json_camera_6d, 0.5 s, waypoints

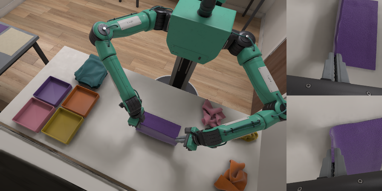R -24 175 1002, 14 64 76, 40 -73 54, 3. L 193 244 941, -58 26 77, 40 -74 55, 3. Base. Camera 1049, 4 -50 -86
{"right": {"position": [-0.024, 0.175, 1.002], "rotation": [-0.904, -0.231, 0.361, 0.405, -0.735, 0.544], "gripper": 0.003}, "left": {"position": [0.193, 0.244, 0.941], "rotation": [-0.713, -0.622, -0.322, 0.395, -0.737, 0.548], "gripper": 0.003}, "base": [0.000, 0.000, 0.000]}

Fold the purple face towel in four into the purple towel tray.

{"right": {"position": [-0.009, 0.150, 1.036], "rotation": [-0.923, -0.193, 0.332, 0.379, -0.596, 0.708], "gripper": 0.003}, "left": {"position": [0.211, 0.215, 0.977], "rotation": [-0.674, -0.700, -0.234, 0.372, -0.596, 0.712], "gripper": 0.003}, "base": [0.000, 0.000, 0.000]}
